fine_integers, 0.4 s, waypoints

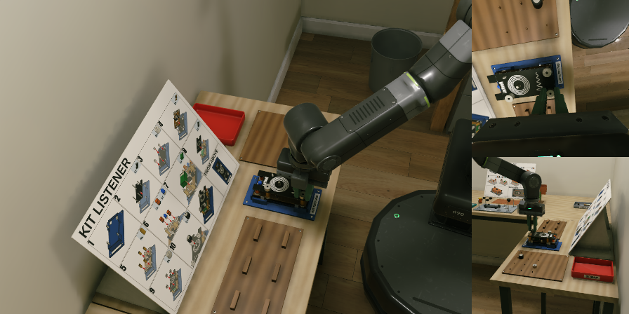R 366 -423 65, 0 0 -100, -4 100 0, 14. Camera 978 -239 995, -55 -31 -78, -41 91 -8
36637,-42345,6481,-703,31375,-27,1404

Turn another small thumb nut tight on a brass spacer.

36604,-42275,6486,13999,28113,-49,0
